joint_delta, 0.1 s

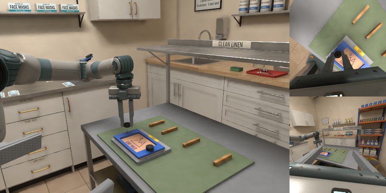R joints -4 41 42 142 -71 65 -8, 419 -284 310, 58 81 -7, 79 -58 -21, 128. L joints 61 63 -57 123 -98 102 136, 486 351 83, 0 0 -100, 99 -17 0, 29. Torso joints 693. Base. Camera 514 -543 479, 6 95 -30, 100 -7 -4

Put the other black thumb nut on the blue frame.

L491501496498492491499471 B500500500
